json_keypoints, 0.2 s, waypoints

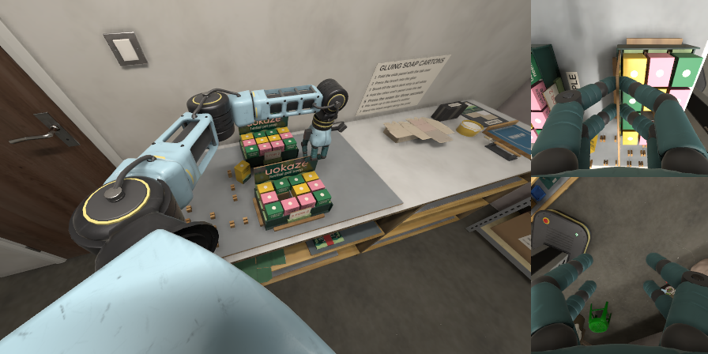R 403 -391 238, 0 1 -100, 45 -89 0, 58, tips 19 -37 131, 19 37 131, -19 38 131, -19 -37 131. L 556 246 174, -1 3 -100, -52 -86 -2, 0, tips 19 4 130, 19 -8 131, -19 -8 131, -19 5 130. Base. Head 43 50. Camera 110 52 615, 47 44 -77, 68 -73 0
{"right": {"points": [402.9, -391.2, 358.2, 385.6, -355.7, 238.3, 420.4, -425.5, 238.0], "thumb": [18.6, -37.0, 130.9], "index": [18.6, 37.3, 131.3], "middle": [-18.6, 37.6, 131.0], "ring": [-18.6, -37.4, 131.3]}, "left": {"points": [557.1, 242.7, 294.2, 550.4, 237.5, 174.1, 560.7, 254.6, 174.4], "thumb": [18.8, 4.5, 130.1], "index": [18.6, -8.0, 130.6], "middle": [-18.6, -7.5, 130.5], "ring": [-18.6, 5.2, 130.2]}, "base": [0.0, 0.0, 0.000], "head": [0.752, 0.874]}

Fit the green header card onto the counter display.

{"right": {"points": [402.8, -391.1, 358.1, 385.6, -355.6, 238.3, 420.4, -425.5, 238.0], "thumb": [18.6, -37.5, 130.9], "index": [18.6, 38.1, 130.8], "middle": [-18.6, 37.7, 130.7], "ring": [-18.6, -38.0, 131.3]}, "left": {"points": [557.4, 242.5, 294.7, 550.6, 237.3, 174.6, 561.0, 254.4, 174.9], "thumb": [18.8, 5.5, 130.1], "index": [18.6, -9.1, 130.6], "middle": [-18.6, -8.6, 130.5], "ring": [-18.6, 6.3, 130.3]}, "base": [-0.1, 0.1, 0.000], "head": [0.751, 0.874]}
